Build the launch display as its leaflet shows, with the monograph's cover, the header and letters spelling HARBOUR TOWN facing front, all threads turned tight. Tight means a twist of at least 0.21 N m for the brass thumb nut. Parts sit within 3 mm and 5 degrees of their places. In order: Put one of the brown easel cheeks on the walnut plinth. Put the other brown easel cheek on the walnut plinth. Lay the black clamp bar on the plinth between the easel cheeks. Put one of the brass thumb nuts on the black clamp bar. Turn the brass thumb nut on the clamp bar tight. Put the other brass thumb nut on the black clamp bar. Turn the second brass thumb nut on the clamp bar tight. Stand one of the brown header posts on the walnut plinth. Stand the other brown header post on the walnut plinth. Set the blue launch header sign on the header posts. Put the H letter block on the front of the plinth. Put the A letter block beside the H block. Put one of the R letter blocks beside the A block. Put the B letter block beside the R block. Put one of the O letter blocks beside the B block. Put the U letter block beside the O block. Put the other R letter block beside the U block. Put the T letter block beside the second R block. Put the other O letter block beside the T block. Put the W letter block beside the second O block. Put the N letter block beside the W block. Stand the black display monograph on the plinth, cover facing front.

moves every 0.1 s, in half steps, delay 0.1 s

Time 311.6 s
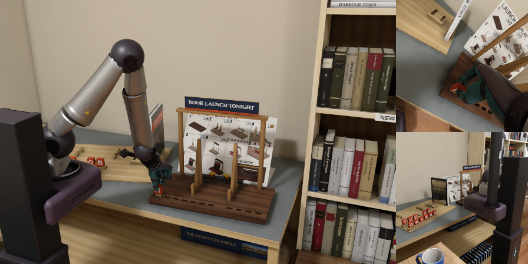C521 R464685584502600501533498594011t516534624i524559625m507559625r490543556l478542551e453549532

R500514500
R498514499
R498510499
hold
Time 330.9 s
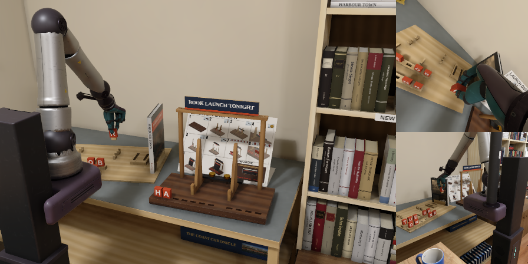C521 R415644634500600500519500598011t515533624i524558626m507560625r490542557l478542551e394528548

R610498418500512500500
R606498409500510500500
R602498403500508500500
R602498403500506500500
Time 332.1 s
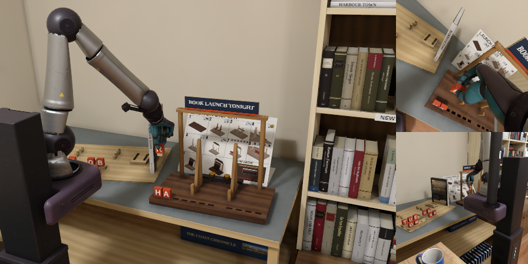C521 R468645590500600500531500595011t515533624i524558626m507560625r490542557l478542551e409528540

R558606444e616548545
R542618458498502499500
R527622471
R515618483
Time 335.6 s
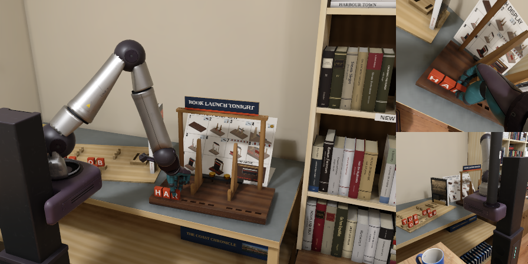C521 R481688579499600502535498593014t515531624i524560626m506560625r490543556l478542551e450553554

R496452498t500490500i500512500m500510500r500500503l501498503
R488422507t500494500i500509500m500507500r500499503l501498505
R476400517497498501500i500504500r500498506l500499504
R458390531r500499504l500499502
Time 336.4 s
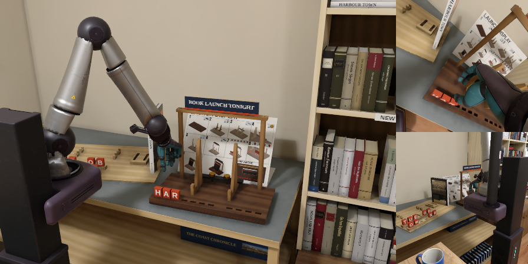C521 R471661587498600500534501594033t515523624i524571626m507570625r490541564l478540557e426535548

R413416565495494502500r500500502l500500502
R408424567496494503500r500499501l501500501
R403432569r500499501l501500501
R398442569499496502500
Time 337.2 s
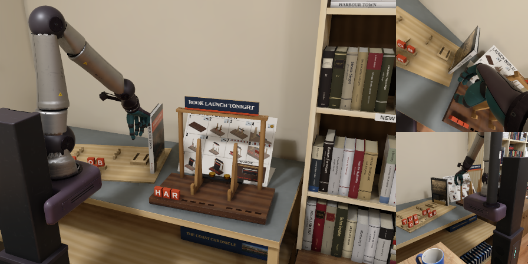C521 R438639610497600496527505596033t515523624i524571626m507570625r490540566l479539559e397526534

R386484572499496502500
R387498574500494500500
R389510578502494501500
R396528579503494499500
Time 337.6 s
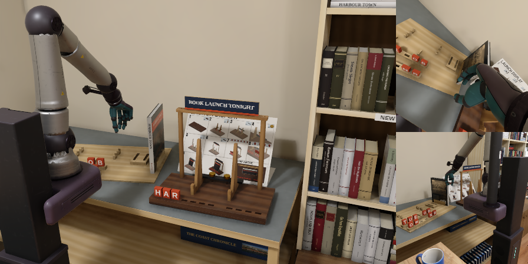C521 R419637622498600495523506597033t515523624i524571626m507570625r490540566l479539559e395526534

R402544579504494500500
R413560580504494500500
R423574578504492500500
R434586577504492500500
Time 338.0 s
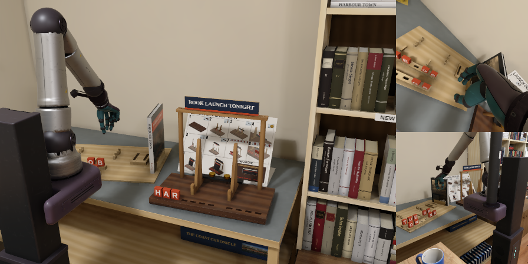C521 R403645636498600496520504598032t515523624i524571626m507570625r490540566l479539559e393528547

R443596572505492498500
R449602569505494498500
R454608562505494498500
R463610553
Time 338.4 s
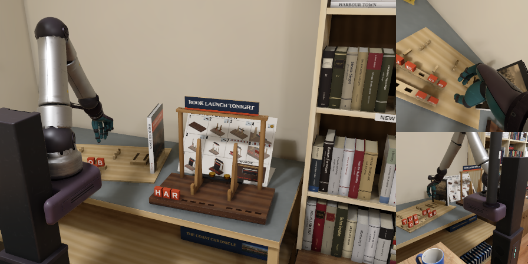C521 R393661649499600498515502599032t515523624i524571626m507570625r490540566l479539559e386536568

R471608542504496500500
R483594525
R493576510
R499546502
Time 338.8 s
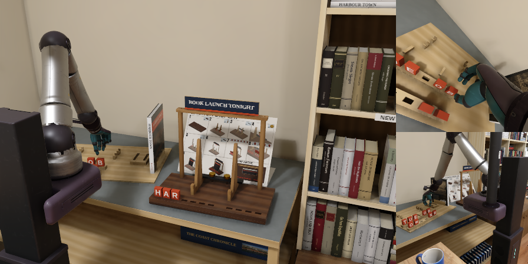C521 R388679656500600499513501599032t515523624i524571626m507570625r490540566l479539559e381549585

hold
R501504498
hold
hold
hold
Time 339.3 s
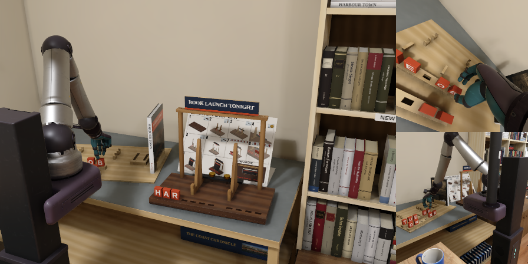C521 R388683656500600500513500599032t515523624i524571626m507570625r490540566l479539559e381553589

hold
R504498495
hold
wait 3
R501512498501500498500t500505500i500493499m500495500
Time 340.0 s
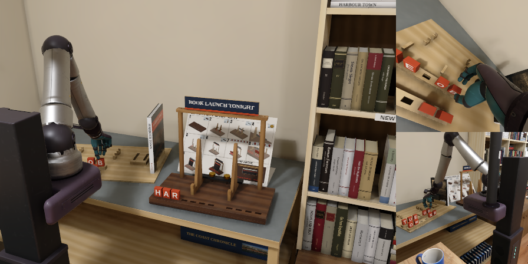C521 R389683656500600500513500599032t515523624i524571626m507570625r490540566l479539559e381553589

R501526498
R501534498t500505500i499494500m500495500
R501530498501500498500t500505500i499496500m500495500
R501520498i500496500m500495500
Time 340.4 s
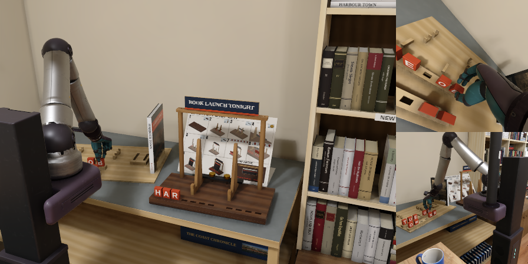C521 R389687656501600500513500599021t515528624i524564625m506565625r490540566l479539559e380555592

Rt500504500i500495500m500495500
Rt500504500i500495500m500495500
Rt500502500i500495500m500495500
Rt500505499i500498499m500498499
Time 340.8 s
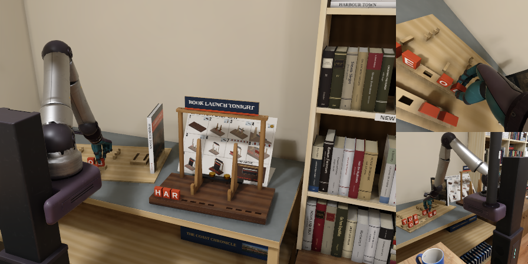C521 R389689656501600500513499599013t515531625i524560626m507560626r490540566l479539559e379557593

R500496496t501513496i499496498m499496497r500500498l500500498
R500478496t502520493i498493497m499493496r500500497
R503456495t502520493i498491497m499492496l501500497
R516442485t502520493i498489496m500490496r500500497
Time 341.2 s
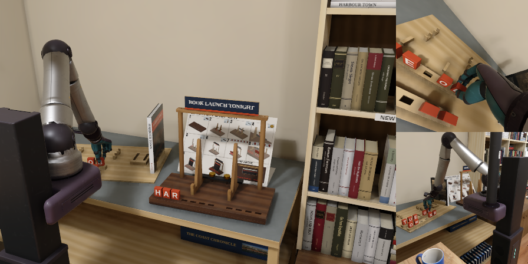C521 R388688656501600500513499599011t516533624i524560625m506559625r490540564l479539558e379557593

R533440469500502500500t501519493r500500497l501501498
R557446445l500500498
R578456426500504500500r500500497l500500498
R593466414500504500500
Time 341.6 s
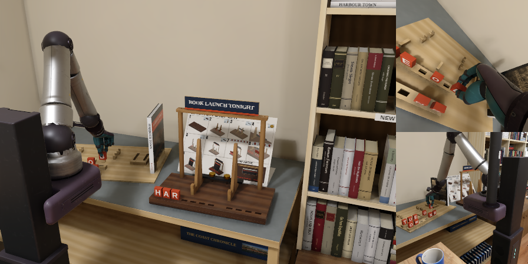C521 R394678651501600500514499599011t515533624i523559625m507559625r490540561l479540555e383549586

R598476407499504502500r500501497l500501498
R601482404499504502500
R601486404499504502500
R603486405500506500500r500501498l500501498
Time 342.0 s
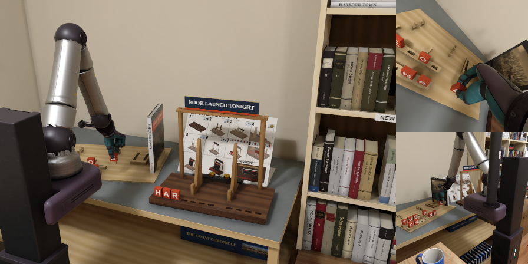C521 R411674636501600500517499599011t515533624i523559625m507559625r490541558l479541553e398542577

R605488406500506500500
R607488407500506500500
R608488410499506502500r499501499
R610488413500506500500
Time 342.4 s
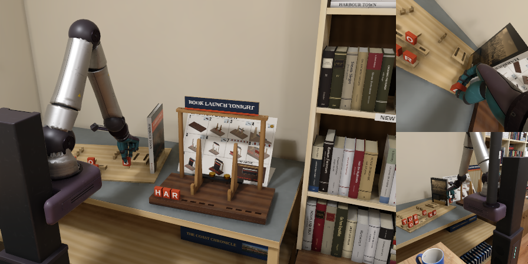C521 R429672620501600500520499598011t515533624i523559625m507559625r490541556l478541551e413538567

R611490416500506500500
R613490417500508500500
R614488419499508502500
R615484418499508502500
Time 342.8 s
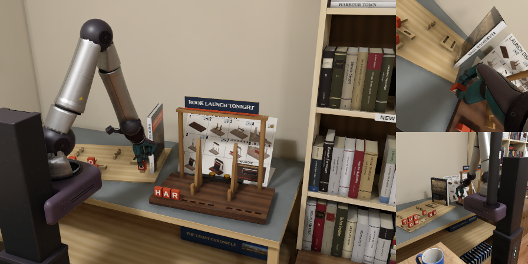C521 R448671607501600500524499597011t515533624i523559625m507559625r490542556l478542551e426537554

R613480417500508500500
R611476416
R609472417498506499500
R604474417498506499500
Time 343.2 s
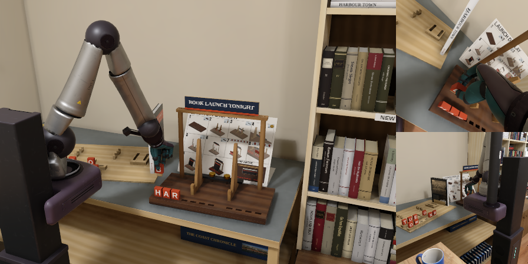C521 R467667593500600501528499596011t515533624i523559625m507559625r490542556l478542551e434537540

R602480418497506501500
R588504427499506502500
R574530438
R553562454500504500500
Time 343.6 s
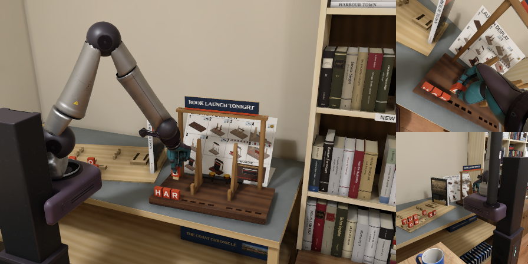C521 R483665580500600500531500595011t515533624i523559625m507559625r490542556l478542551e436538536

R536584471
R519588484
R508576493
R500548496
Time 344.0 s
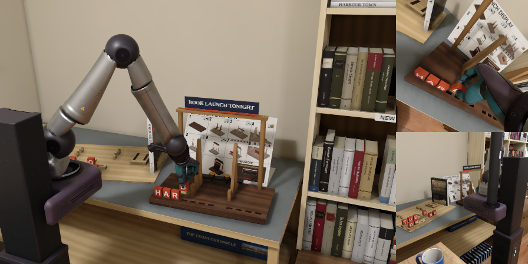C521 R490679576500600500532500595011t515533624i523559625m507559625r490542556l478542551e449546534

hold
hold
hold
hold
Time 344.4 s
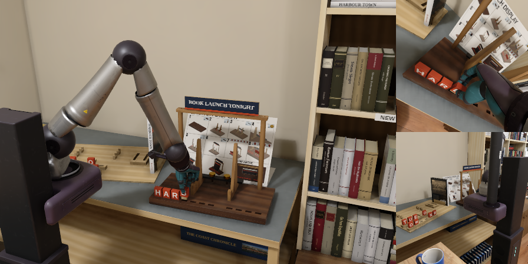C521 R490683575500600500532500595011t515533624i523559625m507559625r490542556l478542551e454550533

hold
hold
R497498501
hold
R496500500
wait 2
R498498499
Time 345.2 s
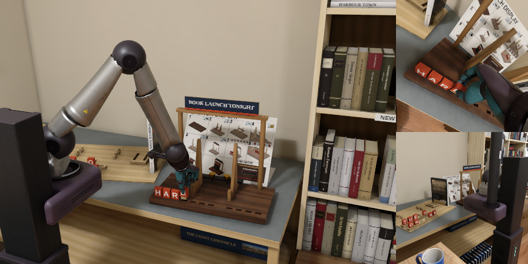C521 R489683575500600500532500595011t515533624i523559625m507559625r490542556l478542551e454550533

hold
R498500499501500498500
R500504500504498497500
R499508497t502519493i499490497r500501500e512512484
R499512497503498499500
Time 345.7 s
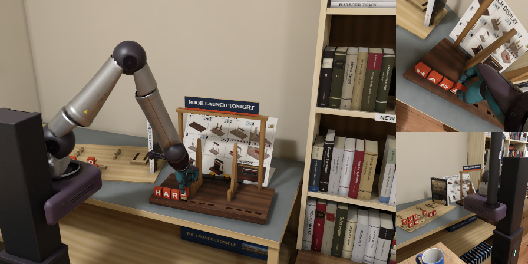C521 R490684576501600501532499595011t515533624i523559625m507559625r490542556l478542551e454551533

R499512497
R498514499
R498514499
R498514499
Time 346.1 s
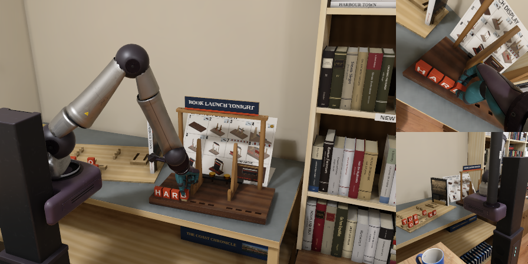C521 R490686576501600502531498595010t516533624i524559626m507559625r490543556l478542551e456553531

R498512499
R498510499
hold
hold
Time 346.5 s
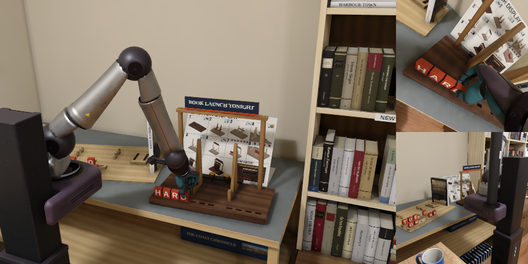C521 R490688576501600502531498595010t516533624i524559625m507559625r490543556l478542551e458555531

hold
R498500499t502513496i498494498m499493497
Rt500503499i500499499m500498499
Rt500499500i500502500m500502500
R498496499t500497500i500504500m500504500
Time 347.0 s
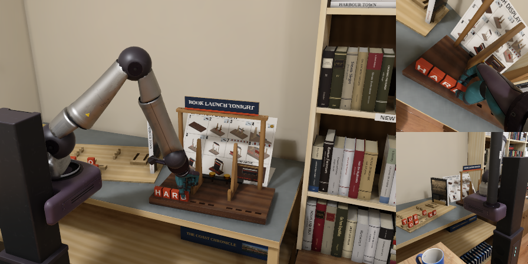C521 R490688576501600502531498595012t516532624i524559625m507559625r490543556l478542551e458555531

R498478499t500494500i500508500m500507500r500500501l500500501
R495456502t500489500i500510500m500511500r500499502l500500503
R481444511501498498500t500493500m500508500r500498506l500499503
R463444527t500497500m499504500r500499504l501498505
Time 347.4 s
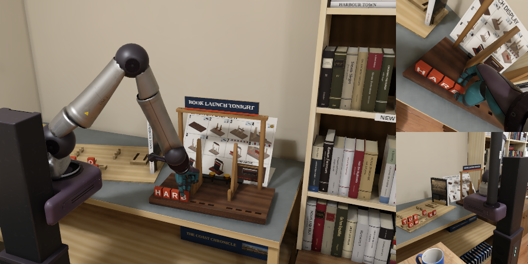C521 R490684576501600502531498595029t515524624i524569625m507569625r490542558l478541553e456552531

R438454546503498499500i499501500l501499503
R417462562504498497500r500500502
R399470576504496497500r500500502l500500502
R392474581504496497500
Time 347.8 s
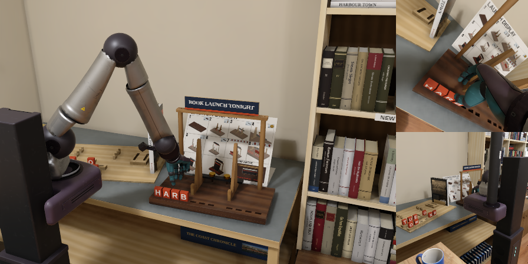C521 R479676584502600503530496595033t515523624i524571625m506571625r490541562l479540556e448545533

R389480584504496497500r500500502
R387484583504496495500r500500502l500500501
R385486582
R386488581503498495500l501500501
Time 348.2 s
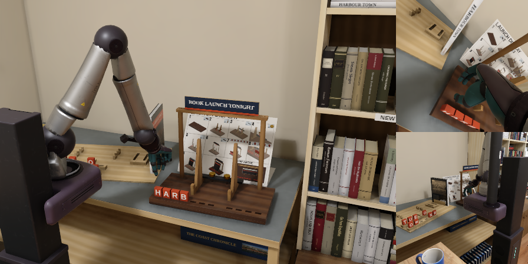C521 R461673598504600505527494596033t515523624i523571625m506571625r490541564l478540558e439541543

R383488577502498496500r500499501
R383490573504496497500
R379490568504496497500r500499501l500499501
R378490565
